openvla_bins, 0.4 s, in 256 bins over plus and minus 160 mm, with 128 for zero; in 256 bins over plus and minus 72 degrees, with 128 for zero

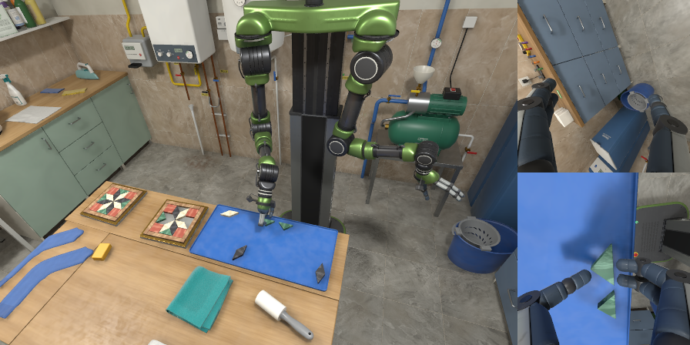R 35 216 1290, 9 76 64, 34 -63 70, 32, tips 0 -25 129, 12 24 131, -12 24 131. L 766 101 1202, 65 75 14, -33 11 94, 126, tips 0 75 145, 12 -74 147, -12 -74 147. Base. Camera 1874, -9 -76 -65

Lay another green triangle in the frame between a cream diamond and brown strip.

128 133 132 128 128 128 64 128 128 128 128 128 128 128 128 128 128 128 128 128 128 128 255 128 128 128 128 128 128 128 128 128 128 128 128
